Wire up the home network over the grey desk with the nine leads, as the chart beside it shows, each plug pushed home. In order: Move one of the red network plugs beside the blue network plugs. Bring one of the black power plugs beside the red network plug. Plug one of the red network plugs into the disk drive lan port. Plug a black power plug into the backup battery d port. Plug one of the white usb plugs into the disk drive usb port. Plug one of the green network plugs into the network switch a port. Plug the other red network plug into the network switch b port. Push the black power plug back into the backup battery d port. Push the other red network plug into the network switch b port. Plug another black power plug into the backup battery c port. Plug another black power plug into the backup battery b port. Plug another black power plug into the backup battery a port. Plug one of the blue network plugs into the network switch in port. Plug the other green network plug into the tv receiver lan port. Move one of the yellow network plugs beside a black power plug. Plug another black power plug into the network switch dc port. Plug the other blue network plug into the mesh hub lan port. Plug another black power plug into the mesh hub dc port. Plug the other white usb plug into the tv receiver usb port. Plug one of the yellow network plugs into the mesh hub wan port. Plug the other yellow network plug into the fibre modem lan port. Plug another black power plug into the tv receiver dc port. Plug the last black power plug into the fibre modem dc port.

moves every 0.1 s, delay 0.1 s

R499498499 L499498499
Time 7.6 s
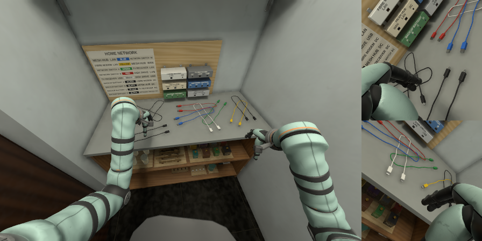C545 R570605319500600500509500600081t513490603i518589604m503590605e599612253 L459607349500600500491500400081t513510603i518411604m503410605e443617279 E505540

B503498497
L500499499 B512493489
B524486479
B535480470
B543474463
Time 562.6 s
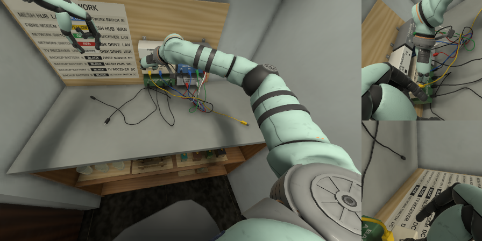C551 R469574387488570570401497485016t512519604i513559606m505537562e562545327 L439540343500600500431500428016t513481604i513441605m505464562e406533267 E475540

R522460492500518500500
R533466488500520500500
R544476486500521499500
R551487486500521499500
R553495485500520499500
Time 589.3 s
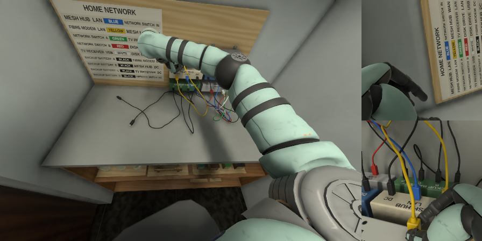C551 R508569394569508572495600494000t514530603i513548606m506538553e539540326 L426487341432569525465500406016t513481604i513441605m505464562e419501260 E475540

Rt502514495i504481492
R500498497t502517493i504478489
Rt502515495i504482493
Rt501505498i501494498
Rt500500499i500501500
Rt500499500i500501500
Rt500499500i500501500
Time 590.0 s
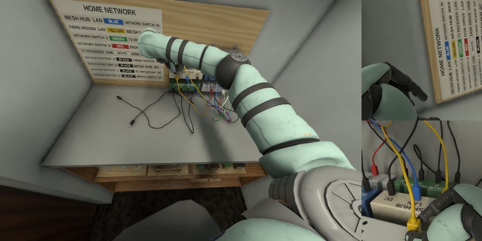C551 R508569394569507572495600495003t513528603i513550606m506538552e539541326 L426487341432568525465500406016t513481604i513441605m505464562e419501260 E475540

Rt500498500i500502500
Rt500495500i499506499m500500502
R500498498t500491501i500510499m500500504
Rt500493501i500508499m500499507
Ri500504500m500499504
Rm500500505
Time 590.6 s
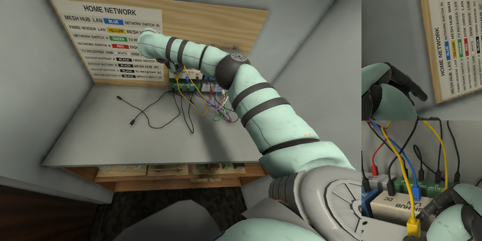C551 R508569394569507572495600495015t513520604i513559605m506537556e538541327 L426487341432569525465500406016t513481604i513441605m505464562e419501260 E475540

Rm500500504
R499498497i500499500
R494498494
R487498490
R482498481t500501500
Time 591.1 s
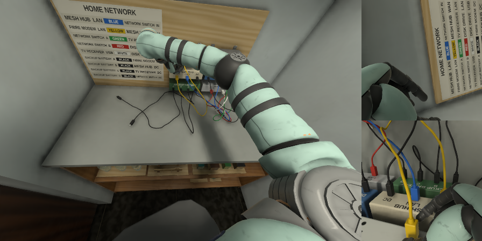C551 R507569393569508572495600495017t513519605i513560606m506537562e537540326 L426487341432568525465500406016t513481604i513441605m505464562e419501260 E475540

R480498473
R483498475
R489498482
R495498490
hold
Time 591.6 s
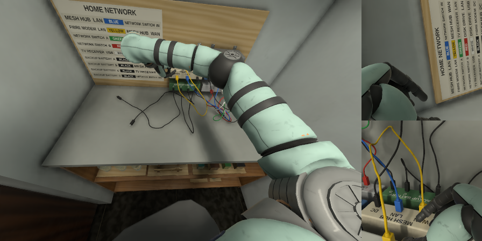C551 R498569383569507572495600495016t513520605i513559606m506537562e533539325 L426487341432569525465500406016t513481604i513441605m505464562e420501260 E475540

hold
hold
R500488495
R501475492
R502461487
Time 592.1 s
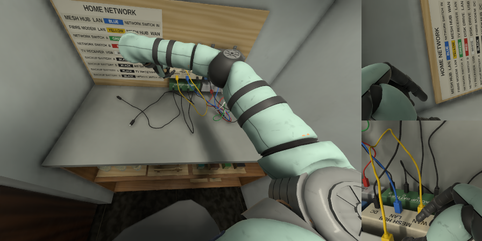C551 R497567381569507572495600495016t513520605i513559606m506537562e533538325 L426487341432569525465500406016t513481604i513441605m505464562e419501260 E475540

R502451481e501461492
R501450475e500452487
R502454472e501455484
R502465477e501466485
R502476484e497476488
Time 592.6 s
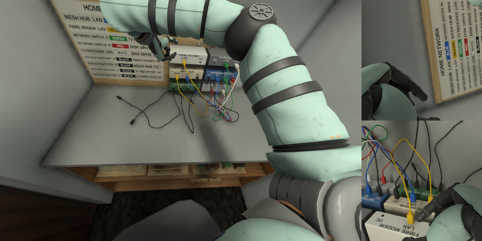C551 R498544371568507573495600495016t513520605i513559606m506537562e536515320 L426487341432569525465500406016t513481604i513441605m505464562e420501260 E475540

R501488492
hold
hold
hold
hold
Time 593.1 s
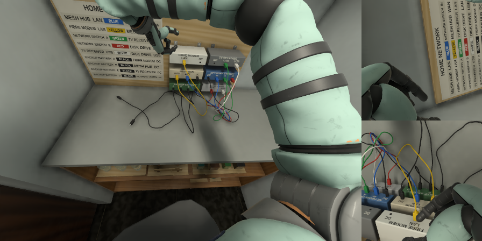C551 R498538367569507572495600495016t513520605i513559606m506537562e536509316 L426487341432569525465500406016t513481604i513441605m505464562e420501260 E475540

B500495492
B498485479
B496475465
B495466453
R509499501 B493459442
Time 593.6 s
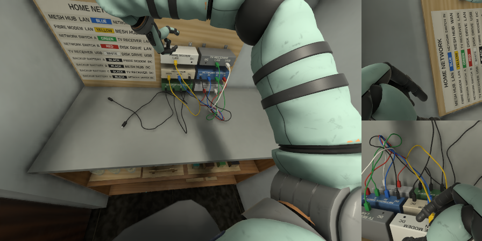C551 R499538367569507572496600495016t513520605i513559606m506537562e539508317 L427487341432569525465500406016t513481604i513441605m505464562e423501261 E475540

B491454435
B491451431
B491451430
B491453432
B492457439
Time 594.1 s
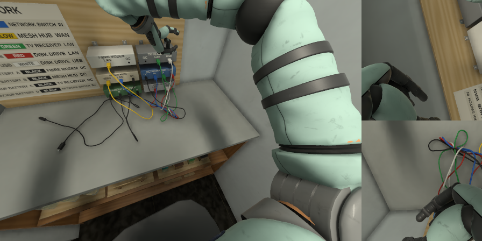C551 R498538367569508572495600495016t513520605i513559606m506537562e536508315 L426487341432569525465500406016t513481604i513441605m505464562e419501259 E475540

B494463448
B496471459
B497481473
B498491488
hold
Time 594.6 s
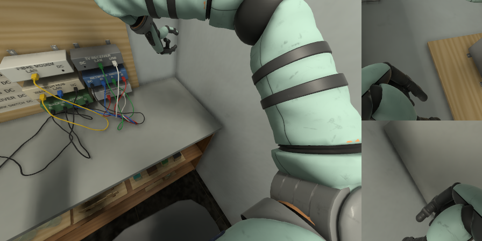C551 R497538367569508572494600494016t513520605i513559606m506537562e533508315 L426486341431568525466499406016t513481604i513441605m505464562e417501259 E475540

hold
hold
hold
hold
hold
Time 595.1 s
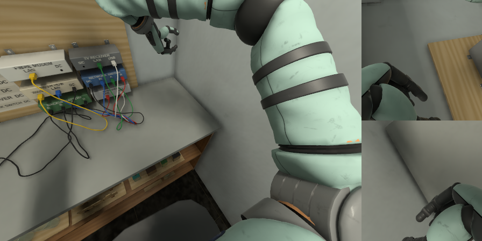C551 R498538367569507572495600495016t513520605i513559606m506537562e536508316 L426487341432569525465500406016t513481604i513441605m505464562e420501260 E475540

hold
hold
E506499
E526497
E557495
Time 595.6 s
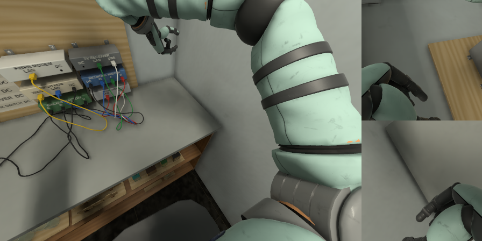C551 R499538367569507572495600495016t513520605i513559606m506537562e536508316 L427487341432569526465500406016t513481604i513441605m505464562e420501261 E476540

E589492
E612490
E618489
E607491
E579493
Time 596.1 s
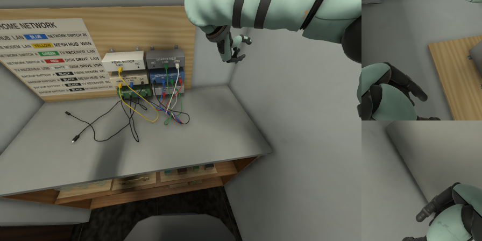C550 R560538353594507534493600497016t513520605i513559606m506537562e570509290 L483487361450569553427500431016t513481604i513441605m505464562e441502292 E502538

hold
hold
hold
hold
hold
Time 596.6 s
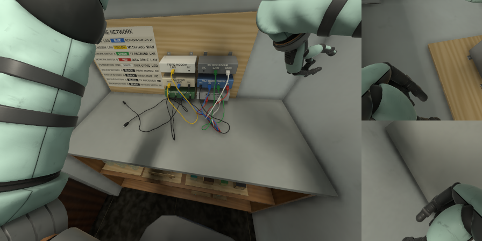C548 R590539332599507508493600499016t513520605i513559606m506537562e584509269 L519488361466569564412500453016t513481604i513441605m505464562e460502305 E518537

hold
hold
L491505498500495500500
L481512499500490500500
L470519501500485500500
L461525501500481500500
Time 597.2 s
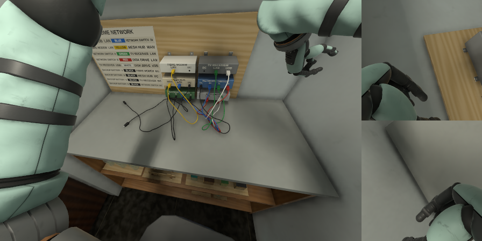C547 R590539332599507508493600499016t513520605i513559606m506537562e584509269 L513492361459568561417500444016t513481604i513441605m505464562e457504307 E518537

L455529501500479500500
L453531501499478500500
L453531501499478500500
L453530501499478500500
L453531501499477500500
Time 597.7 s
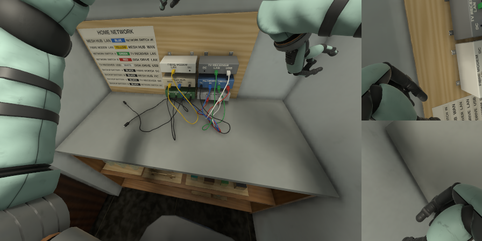C548 R590539332599507508493600499016t513520605i513559606m506537562e584509269 L488509361439568541445501416016t513481604i513441605m505464562e438508310 E518537

L453531501499477500500
L453531501499478500500
L453531502499478500500
L453531502499478500500
L453530501500478500500
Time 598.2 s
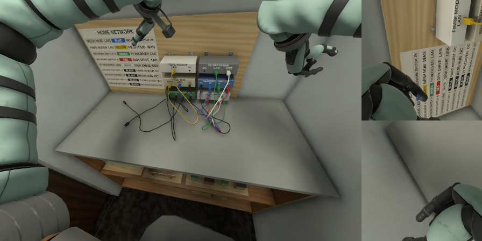C548 R590539332599507508493600499016t513520605i513559606m506537562e584509269 L461528362428568512484500401016t513481604i513441605m505464562e422509307 E518537

L453530501500478500500
L453531502499479500500e486504496
L454532502500479500500
L455534501500478500500
L462540501500477500500
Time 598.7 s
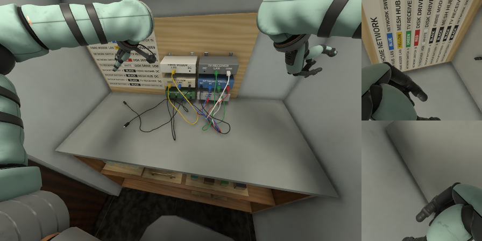C547 R590539332599507508493600499016t513520605i513559606m506537562e584510269 L435547363430569481526500403016t513481604i513441605m505464562e412511304 E518537

L469545501500477500500
L479550501500478500500
L486553501500478500500
L490554501500478500500
Re499503502 L491555500501479500500e520533520
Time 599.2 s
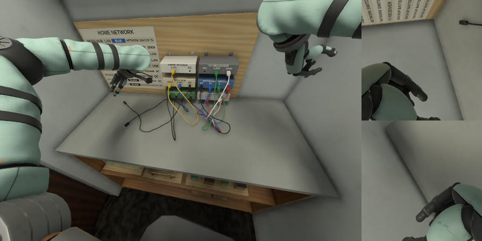C547 R590539332599507508493600499016t513520605i513559606m506537562e585510269 L421575363445568452565500424016t513481604i513441605m505464562e415519310 E518537

L491555500501479500500e519538518
L491554499500479500500e520542516
L493550499501483500500e518543513
L494545499501487500500e515543509
L497533499501493499500e512533505
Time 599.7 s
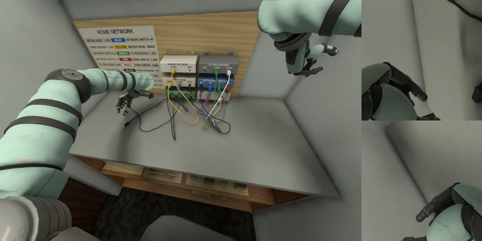C548 R590539332599507508493600499016t513520605i513559606m506537562e584509268 L417606363466568434589500455016t513481604i513441605m505464562e425539318 E518537

L500521498501498499500
L501509497
hold
hold
hold
hold
